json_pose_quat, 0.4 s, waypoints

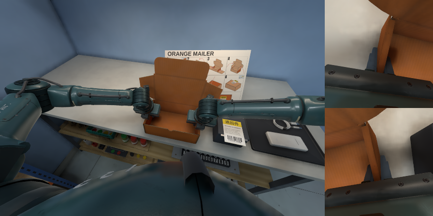R 472 -76 24, 38 -1 -92, -2 -100 1, 9. L 479 154 25, 40 -1 -92, -2 -100 0, 9. Base. Camera 107 17 508, 66 14 -74, 21 -98 0
{"right": {"position": [0.472, -0.076, 0.024], "rotation": [0.005, 0.981, -0.010, 0.194], "gripper": 0.009}, "left": {"position": [0.479, 0.154, 0.025], "rotation": [0.004, 0.979, -0.011, 0.205], "gripper": 0.009}, "base": [0.000, 0.000, 0.000]}

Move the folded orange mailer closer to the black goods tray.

{"right": {"rotation": [0.004, 0.980, -0.010, 0.199], "gripper": 0.020}, "left": {"rotation": [0.004, 0.979, -0.012, 0.204], "gripper": 0.022}}
